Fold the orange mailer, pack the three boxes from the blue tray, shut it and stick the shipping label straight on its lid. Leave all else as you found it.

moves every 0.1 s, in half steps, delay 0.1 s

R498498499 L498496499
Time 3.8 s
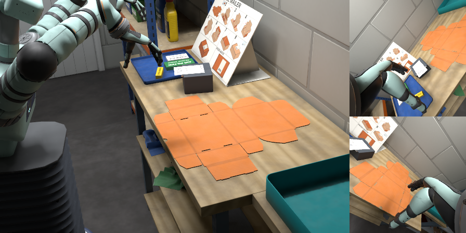C529 R465634569500600500599500511081t513490603i518589604m503590605e411599498 L449627658500600500401500489081t513510603i518411604m503410605e390616713

B502497501
B506490504
R500498497 B512480508
L502498491 B518470512
B524462516
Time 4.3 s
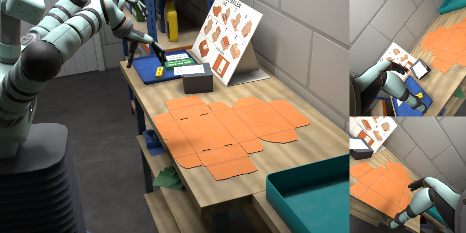C529 R471633566500600499599500513081t513490603i518589604m503590605e419599493 L452627654500600499401500486081t513510603i518411604m503410605e393616706

B529455519
B532450521
B533447522
R496496499 B534446522
B534447522
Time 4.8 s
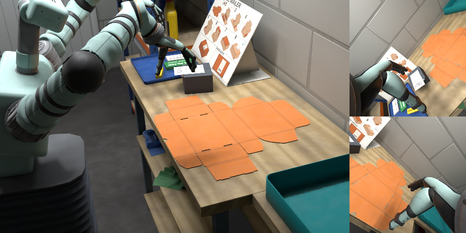C529 R494634551500600500598500521081t513490603i518589604m503590605e447599475 L469627638500600500402500478081t513510603i518411604m503410605e404616686

B532450521
B529454519
B525460516
B519468513
B513477509
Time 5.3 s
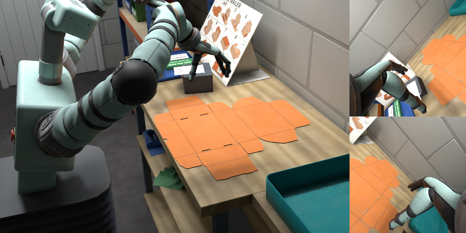C529 R515634540499600500596501528081t513490603i518589604m503590605e473599461 L484627625499600500404499472081t513510603i518411604m503410605e415616669

L491496505 B508487505
hold
hold
hold
hold
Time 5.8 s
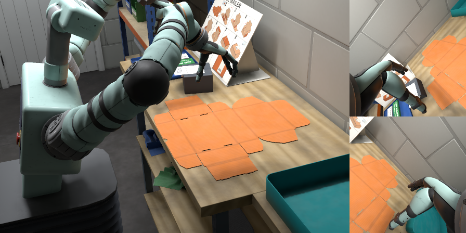C529 R516633540500600500596500529081t513490603i518589604m503590605e476599460 L485627624500600499404500471081t513510603i518411604m503410605e417616667

hold
hold
hold
hold
hold
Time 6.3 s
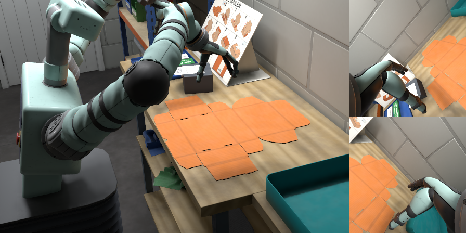C529 R517634539500600500596500529081t513490603i518589604m503590605e476599460 L485627624500600500404500471081t513510603i518411604m503410605e417616667

R498498499 L498498499
Re503496503 Le503500500
R498500499 L498500499
Re502486501 Le496490502
Re500482503 Le494486501
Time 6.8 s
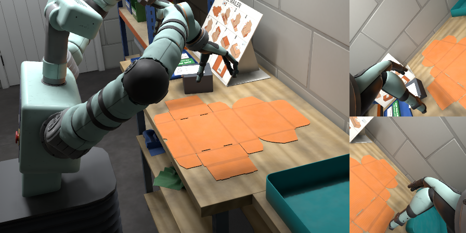C529 R517634539500600500596500529081t513490603i518589604m503590605e476597460 L485628624500600500404499471081t513510603i518411604m503410605e416615667

Re499478502 Le494484501
R498502499e502480501 L498500499e496486502
Re500474503 Le494482501
Re500472503 Le493480502
Re500472503 L498500499e492478501
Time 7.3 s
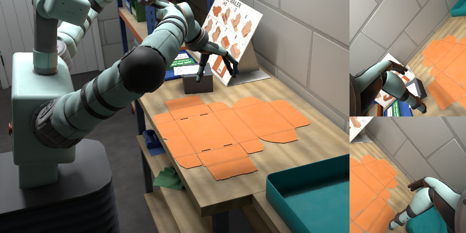C529 R517634539500600500596500529081t513490603i518589604m503590605e475590459 L485628624500600500404500471081t513510603i518411604m503410605e414610667

Re502470504 Le492478501
Re502470504 Le493478499
Re501470506 Le493476499
Re502474504 Le494480501
R498498499e503474505 Le494480501
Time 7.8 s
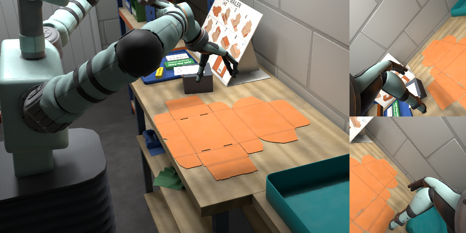C529 R517634539500600500596500529081t513490603i518589604m503590605e475581460 L485628624500600500404499471081t513510603i518411604m503410605e411603668

Re502472507 Le493478499
Re502474507 Le496480499
Re503476505 Le496482499
R498496499e505474507 L498496499e496480499
Re504474508 Le496478499
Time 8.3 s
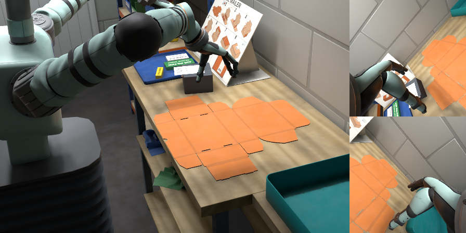C529 R517634539500600500596500529081t513490603i518589604m503590605e475573461 L485628624500600500404500471081t513510603i518411604m503410605e408596667

Re504476508 Le496480499
Re505480507 L496496499e497482497
R498496499e505482507 Le498484499
R497496497e503486505 L498496499e500488497
R497496497e502490504 Le501492498
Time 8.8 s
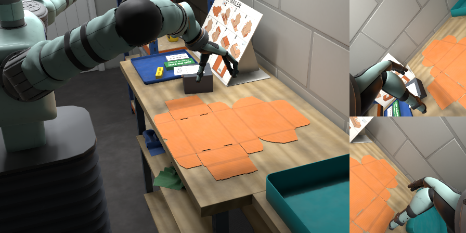C529 R517634539500600500596500529081t513490603i518589604m503590605e476567463 L485628624500600500404500471081t513510603i518411604m503410605e407591667

Re502494504
L498494499
hold
hold
hold
hold
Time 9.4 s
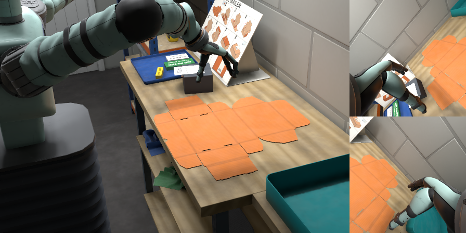C529 R517634539500600500596500529081t513490603i518589604m503590605e476566463 L485628624500600500404499471081t513510603i518411604m503410605e407590667

R511542496499500502500 L513548500499500502500
R525590492499500504500 L530600504499500504500
R530610491499500504500 L539620503499500504500
R530610491499498504500 L539622503499500504500
R529608490499498504500e525566520 L536620504499500504500
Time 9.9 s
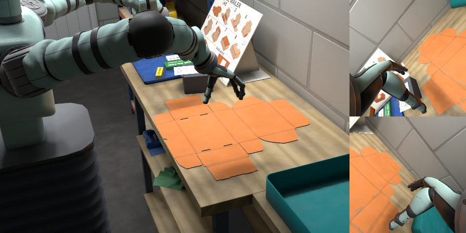C529 R523657538496600498596505529081t513490603i518589604m503590605e482580466 L493652625495600498404495471081t513510603i518411604m503410605e413604665

R527606489499500504500e521566522 L534618502500498503500e516540487
R524606489500500503500e518572525 L532620503500498503500e528572469
R524602489500498503500 L532614503500500503500
R521572494 L524586502499500502500
R513536497 L517548501
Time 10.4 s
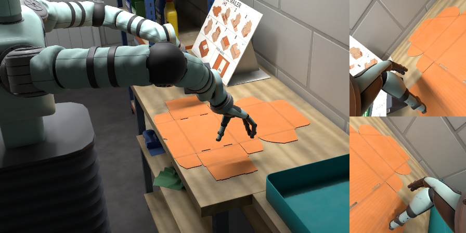C529 R530684536491600497595509530081t513490603i518589604m503590605e486597472 L502683626491600497405491470081t513510603i518411604m503410605e420622658

R503512500 L506520499
hold
L496496499
hold
hold
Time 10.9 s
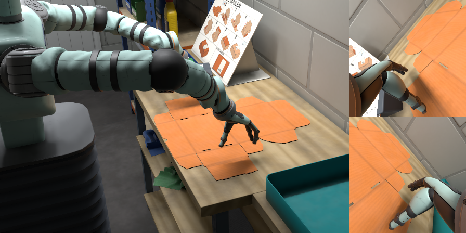C529 R531685536492600497595508530081t513490603i518589604m503590605e486598473 L503686626492600498405491470081t513510603i518411604m503410605e420623657

hold
R498496499 L500494497
R497494497
hold
hold
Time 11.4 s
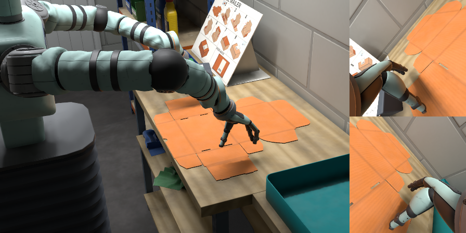C529 R531685535492600497595508530081t513490603i518589604m503590605e486598473 L503685626492600498405491470081t513510603i518411604m503410605e420623657

hold
R499520494 L501520493
R502544488 L502544488
R500550490 L501548493
R498542496 L498542496
R498528499500502500500 L497528497
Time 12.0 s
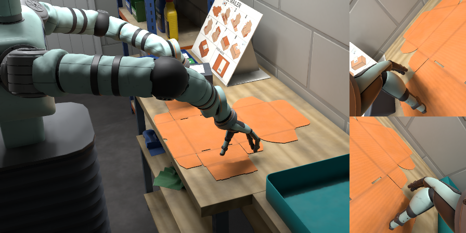C529 R532694534492600497595509530081t513490603i518589604m503590605e486606474 L504694624492600498405491470081t513510603i518411604m503410605e421629653

R497516500 L497516500
R496510499 L497508500
hold
hold
hold
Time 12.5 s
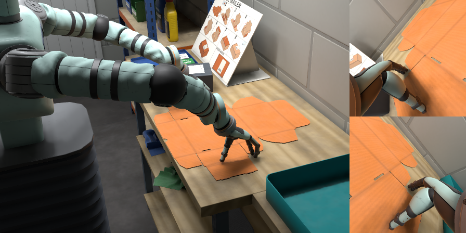C529 R531697534493600498595507529081t513490603i518589604m503590604e486608474 L503697624493600498405493470081t513510603i518411604m504409604e421631652

R487504500 L491502492m500501501
R472502500m500500502 L479500485
R455502492e499492486 L461500478m500504502
R440502482m502494502e496490476 L445500476
R432502475m501491502 L438500475m500507502
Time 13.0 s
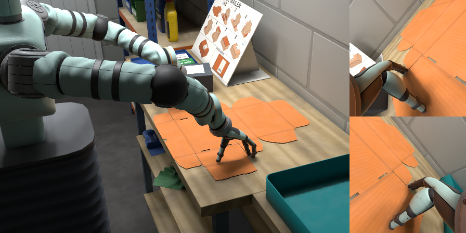C529 R526697533494600498595507529081t513490603i518590604m503596604e485606470 L498697621493600498405493470081t513510603i518410604m503406604e417631655

R433502474m501491502 L437500476499502504500m501507502
R436502474m500492502 L438502475m501507501e477498515
R438504475m500493501 L439502476
R438504475 L441502477
R439504476m500493501 L444502477
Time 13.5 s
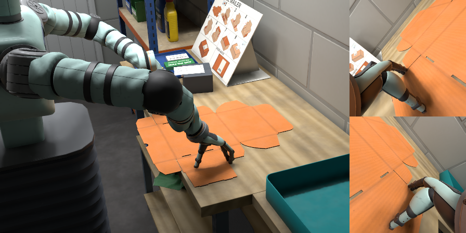C529 R509697527494600498595507529081t513490603i518590604m504591605e483606460 L482697615493600498405493471081t513510603i518410604m504411605e410632659

R460504483i500498500 L463502485i500501501
R484500492 L485498496
R501480498i500499500 L502478501
R507456501m499495501e503458503 L506454505
R498442499m499501500 L497442500m500499500
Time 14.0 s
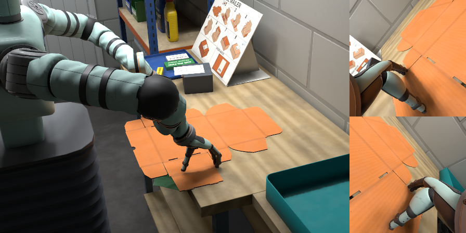C529 R504694524492600498595508529081t513489603i518588604m504585606e482603458 L477694613492600498405492471081t513510603i518413605m504414606e409630661

R485442496i500501500m500504499 L487442497i500498499m500497499
R484458494m500505499 L485458496m500496499
R490476497 L490476497i500497499
R496490499 L494490498
R500496500
